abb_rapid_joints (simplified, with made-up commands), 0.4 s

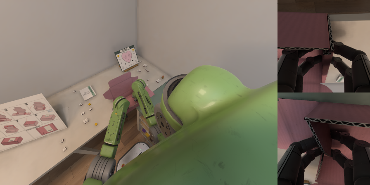R joints 20 -34 60 81 32 -110 -74, 437 -346 24, 24 -16 -96, 2 99 -16, 0, tips 19 4 140, 18 20 145, -18 6 143, -18 -8 144. L joints -52 -4 46 63 16 -108 -10, 447 -146 31, 41 -1 -91, 7 100 2, 4, tips 18 11 144, 18 -8 141, -18 -8 143, -18 11 145. Torso joints 739. Base. Head -41 54. Camera 85 -49 736, 44 -38 -81, -66 -75 0
T_ROB_R: MoveAbsJ [19.8,-33.9,60.3,80.6,31.6,-110.4,-74.4], v10, fine, tool0;
T_ROB_R: g_MoveTo 0.0;
T_ROB_R: Set_thumb [18.6,4.4,140.3];
T_ROB_R: Set_index [18.4,20.1,145.5];
T_ROB_R: Set_middle [-18.4,6.2,142.7];
T_ROB_R: Set_ring [-18.4,-8.5,144.3];
T_ROB_L: MoveAbsJ [-52.2,-4.2,45.7,63.5,16.3,-108.2,-9.8], v10, fine, tool0;
T_ROB_L: g_MoveTo 3.6;
T_ROB_L: Set_thumb [18.5,11.4,144.0];
T_ROB_L: Set_index [18.4,-8.1,141.3];
T_ROB_L: Set_middle [-18.4,-8.3,143.1];
T_ROB_L: Set_ring [-18.4,11.0,144.7];
Set_torso [739.1];
Set_base [0.0,0.0,0.0];
Set_head [-41.3,54.5];

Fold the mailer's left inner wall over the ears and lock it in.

T_ROB_R: MoveAbsJ [19.8,-34.0,60.2,80.5,31.5,-110.2,-74.5], v10, fine, tool0;
T_ROB_R: Set_thumb [18.6,3.4,140.4];
T_ROB_R: Set_index [18.4,20.1,146.4];
T_ROB_R: Set_middle [-18.4,6.2,143.7];
T_ROB_R: Set_ring [-18.4,-8.5,145.3];
T_ROB_L: MoveAbsJ [-52.2,-4.1,45.9,63.5,16.5,-108.3,-9.6], v10, fine, tool0;
T_ROB_L: g_MoveTo 0.0;
T_ROB_L: Set_thumb [18.4,-5.7,135.0];
T_ROB_L: Set_index [18.4,8.4,132.4];
T_ROB_L: Set_middle [-18.4,16.2,128.8];
T_ROB_L: Set_ring [-18.4,-17.4,127.7];
Set_base [-0.1,0.0,0.0];
